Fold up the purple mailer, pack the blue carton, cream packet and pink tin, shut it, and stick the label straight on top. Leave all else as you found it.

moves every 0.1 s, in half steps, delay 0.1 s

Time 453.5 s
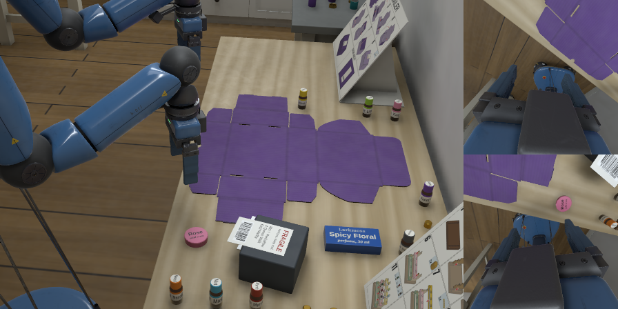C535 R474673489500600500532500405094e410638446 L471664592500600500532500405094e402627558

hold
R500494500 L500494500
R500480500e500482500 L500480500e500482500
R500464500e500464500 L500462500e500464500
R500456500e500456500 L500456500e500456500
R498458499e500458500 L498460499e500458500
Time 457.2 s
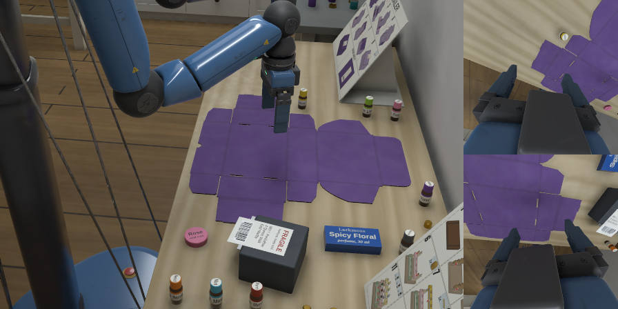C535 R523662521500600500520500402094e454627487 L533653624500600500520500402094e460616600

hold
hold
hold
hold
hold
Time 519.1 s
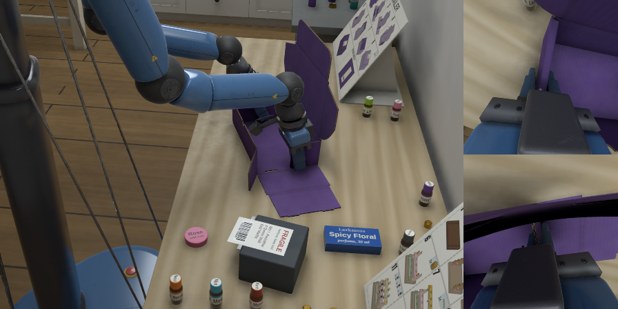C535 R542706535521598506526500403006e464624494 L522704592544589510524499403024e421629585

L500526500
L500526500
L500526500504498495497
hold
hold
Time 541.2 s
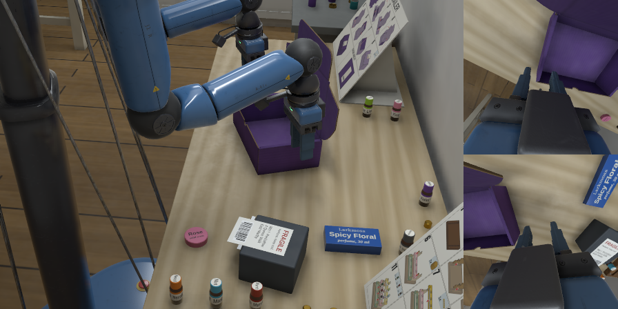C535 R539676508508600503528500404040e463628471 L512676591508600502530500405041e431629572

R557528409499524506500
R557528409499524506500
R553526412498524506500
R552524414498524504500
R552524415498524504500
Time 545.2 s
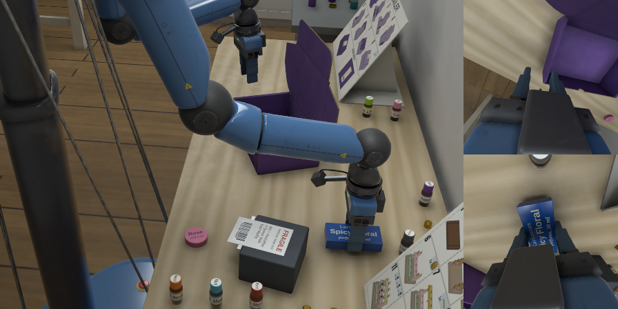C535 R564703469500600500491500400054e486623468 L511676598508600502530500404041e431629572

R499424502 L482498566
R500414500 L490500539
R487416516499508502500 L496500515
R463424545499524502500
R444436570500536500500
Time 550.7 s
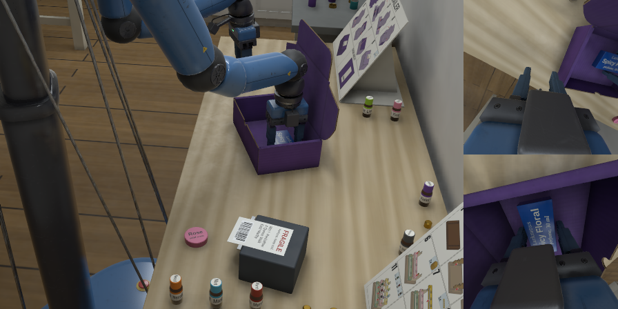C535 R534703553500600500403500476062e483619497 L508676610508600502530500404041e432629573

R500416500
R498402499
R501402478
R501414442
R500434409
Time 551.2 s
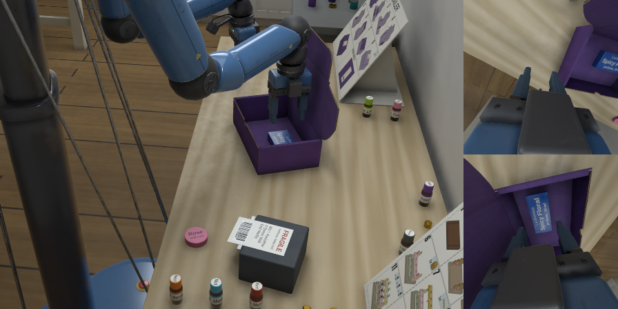C535 R534680552501600500403501476062e479621493 L508676610508600502530500404041e432629573

R499454391
R499472380
R499484376
R499492376
R498496377
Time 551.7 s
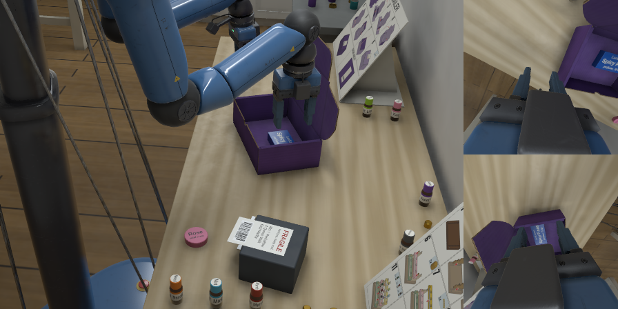C535 R534668522500600501403500476062e470627477 L508676610508600502530500404041e432629573

R500500378
R501504376
R500508374
R500508374
R499510376
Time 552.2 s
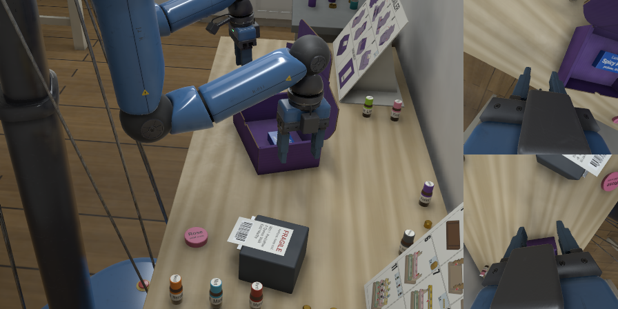C535 R534668489500600501403500476062e459629468 L508676610508600502530500404041e432629573

R501514376
R501516376
R499518376
R499518376
R501520376
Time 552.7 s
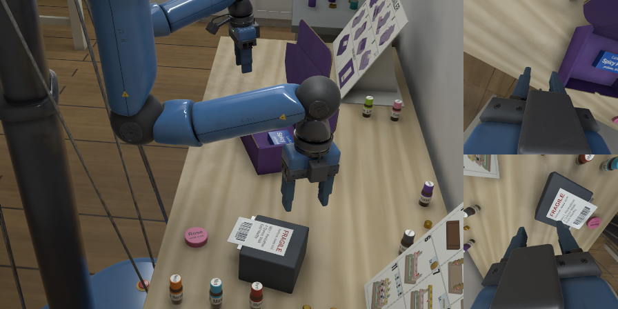C535 R534672455500600501403500476062e456629467 L508676610508600502530500404041e432629573

R501522376
R500524378
R500528378
R500530378
R499536380
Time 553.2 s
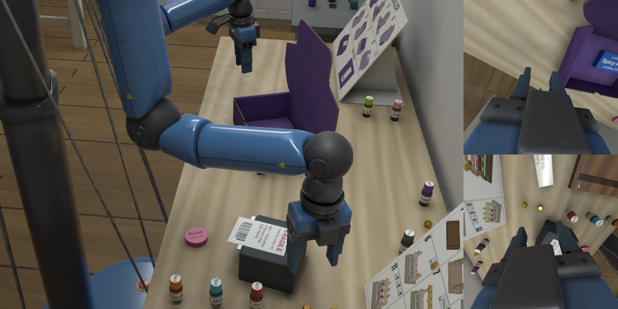C535 R534678422500600501403500476062e465628461 L508676610508600502530500404041e432629573

R500544383
R500540409
R499524452
R499510482
hold
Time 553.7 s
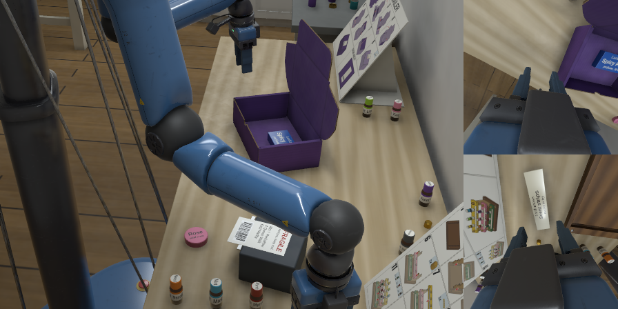C535 R534687397500600500403500476062e474625450 L508676609508600502530500404041e432629573

R500500500
hold
hold
hold
hold
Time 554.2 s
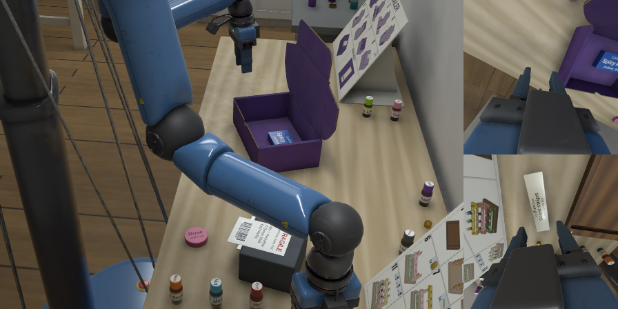C535 R534688396500600500403500476062e474625450 L508676610508600502530500404041e432629573

R498500499 L498498499
hold
hold
hold
R499532497500502500504
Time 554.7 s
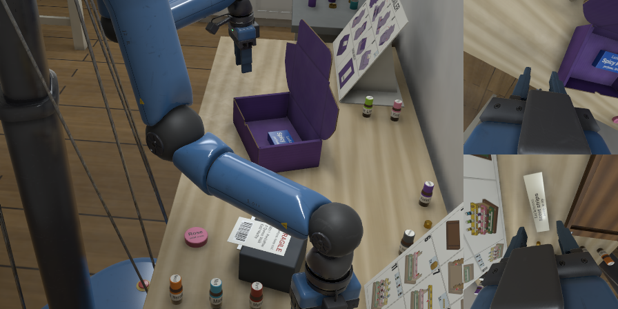C535 R534688396500600500403500476062e474625450 L508676610508600502530500404041e432629573

R498566495
R497578497
R499570497
R501546498
R500522500 L500500500
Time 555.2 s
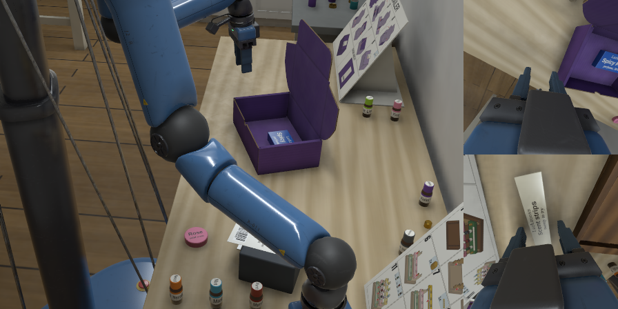C535 R534705395500600500403500477066e476624447 L508676609508600502530500404041e432629573

hold
hold
hold
hold
R500500500500502500467
hold
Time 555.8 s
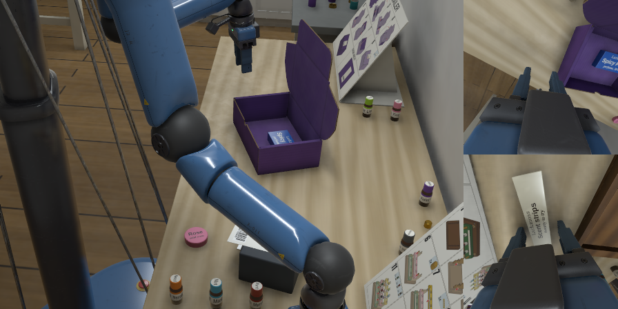C535 R534706395500600500403500477066e477624447 L508676610508600502530500404041e432629573

hold
hold
hold
hold
hold
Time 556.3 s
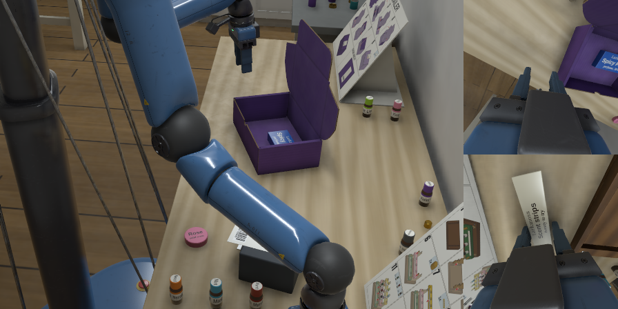C535 R534706396500600500402500478040e477624447 L508676610508600502530500404041e432629573

hold
R500494500500500500494 L495500517
R500482500 L487500551
R500462500 L480500576
R497442501 L480500583
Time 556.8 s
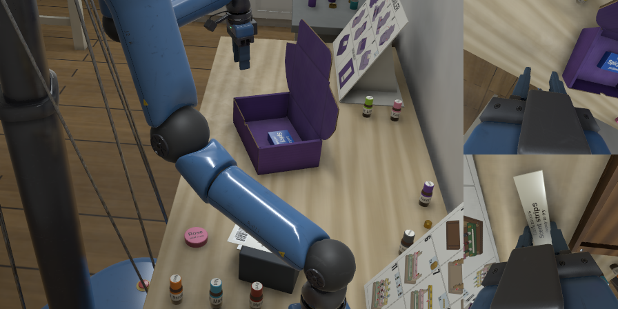C535 R534704395500600500402500478038e476624447 L506676617508600502530500404041e433629574

R497426501 L482500566
R500414500 L490498539
R498414521 L496498515
R494418559 L499498502
R492430590
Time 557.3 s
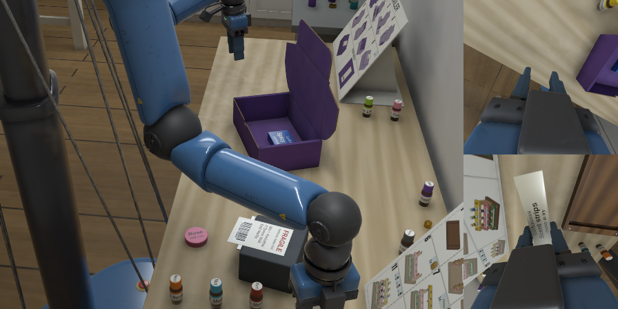C535 R533682399500600499402500478038e473626451 L503676629508600502530499404041e437628578

R489448611
R487464621502498501500
R488474623
R488482623
R488486623
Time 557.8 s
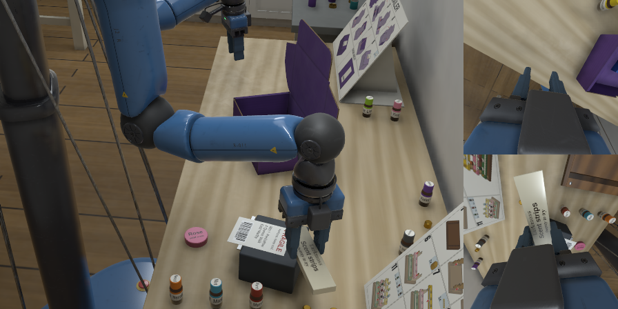C535 R530670430500600499403500477038e461629464 L503676629508600502530500405041e437628578

R488490625
R488492625
R488494625
R489498628
R489500628
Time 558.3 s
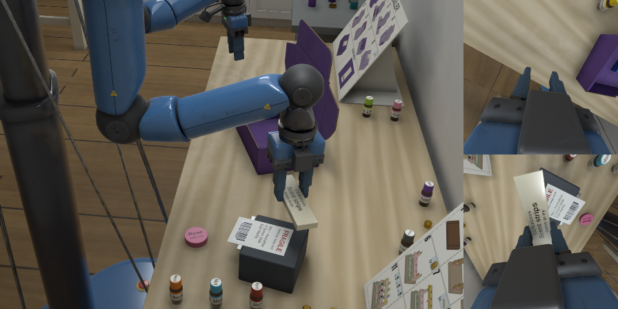C535 R527667464500600499403500477038e450629467 L503676629508600502530500404041e437628578

R487502627 L500500500
R488502625
R489504626
R489506628
R489508628
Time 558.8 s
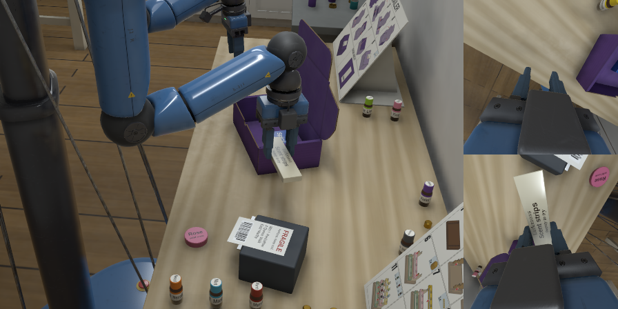C535 R523668498500600499403500477038e452629466 L503676629508600502530500404041e437628578

R487510627
R488510625
R489512626
R489514628
R489516628
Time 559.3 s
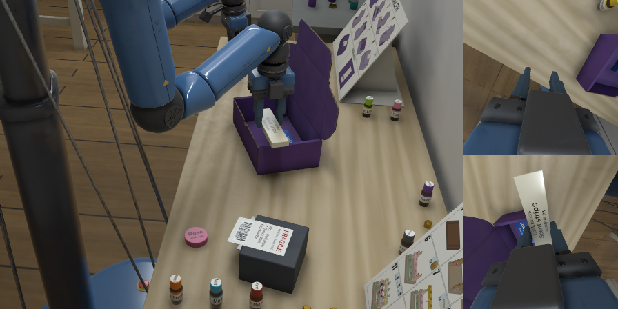C535 R520671533500600499403500477038e464628475 L503676629508600502530500404041e437628578

R488520625502498501500
R488526623
R488534623
R489530596503500499500
R493518551
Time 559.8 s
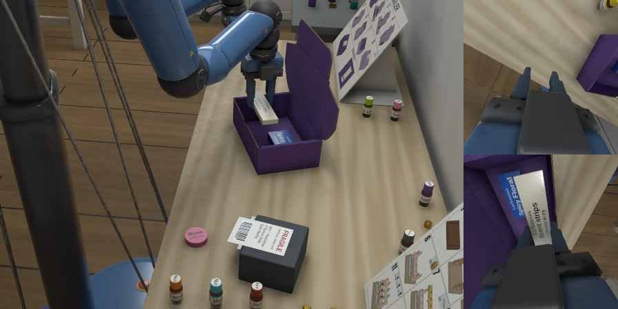C535 R517678566500600499403499476038e474622496 L503676629508600502530500405041e437628578

R499510517
R499504502
hold
hold
hold
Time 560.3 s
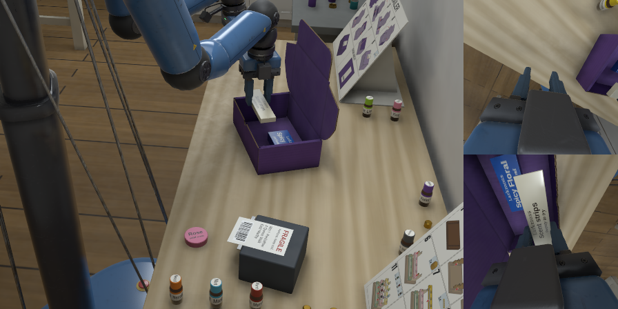C535 R516680569500600500403500476038e475620501 L503676629508600502530500404041e437628578

hold
hold
R499498502 L500500500
hold
hold
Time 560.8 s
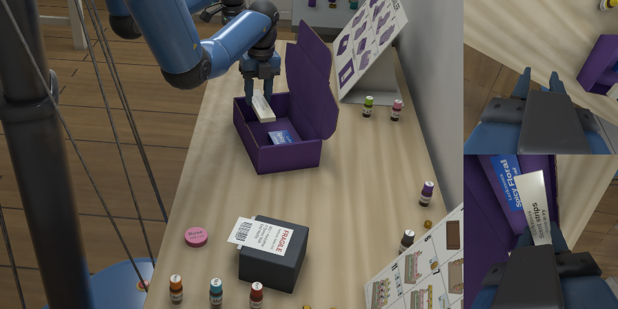C535 R516680570500600500403500476038e475620501 L503676629508600502530500404041e437628578

hold
R493488491500462500500
R487476479500424500500
R483470473500412500500
R484470471498410499500
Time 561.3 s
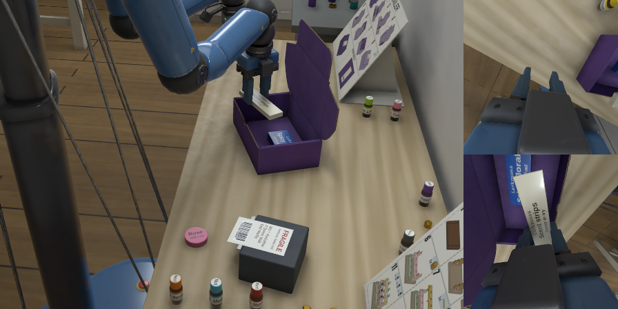C535 R515676567500600500418501443038e474621499 L503676629508600502530500404041e437628578

R485470474498410499500
R486470477499410502500
R486470477499410502500 L499500502
R487470479498410499500
R496476494498410499500
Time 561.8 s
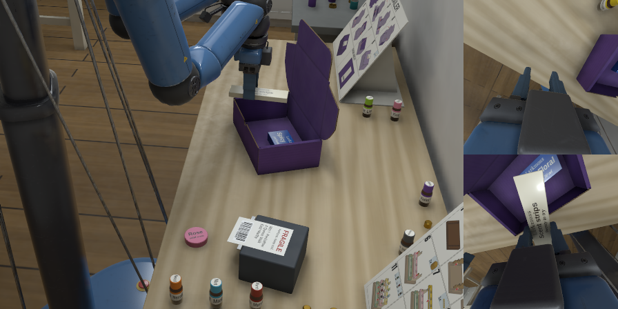C535 R511668560500600500490500400038e470624493 L503676629508600502530500404041e437628578

R505486509497410501500
R513502521499410502500
R517518527500410500500
R517526527500412500500
R513528525500412500500
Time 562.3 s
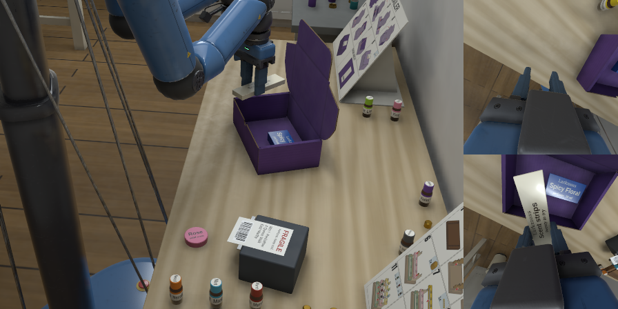C535 R513668564500600499569500428038e472622496 L503676629508600502530500404041e437628578

R512530523500410500500
R511532520501410498500
R509534515503410499500
R507534509502416501500
R505524504500444500500
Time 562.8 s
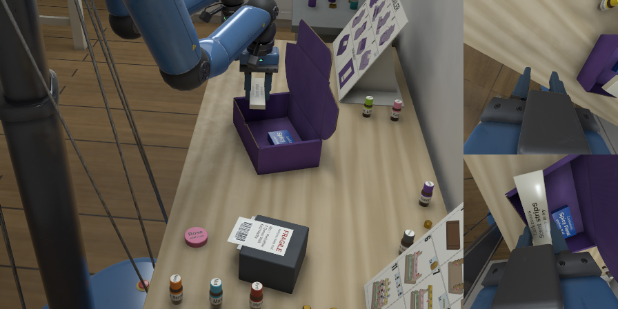C535 R516678570500600500600500505038e475620501 L503676629508600502530500404041e437628578

R501510503500474500500
hold
hold
hold
hold
hold
